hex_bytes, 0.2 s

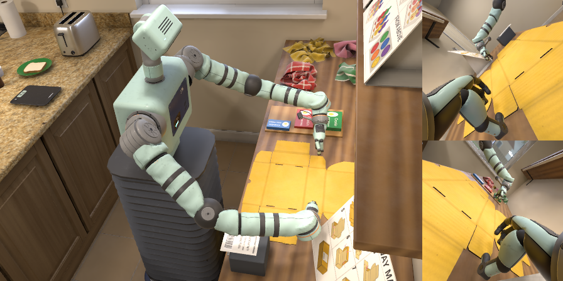R 214 1136 904, 11 96 24, 40 -27 88, 29, tips 13 11 91, 13 68 91, 6 37 63. L 302 1130 1232, -2 96 -26, 8 26 96, 29, tips 13 -11 91, 13 -67 91, 6 -36 63. Base. Camera 1162, -7 64 77, 99 11 0

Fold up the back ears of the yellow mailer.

7E67CF8E38197FB81DA498008008008008008008008008007DE80F8BF7E57FE803A4E800800800800800800800800800800800800
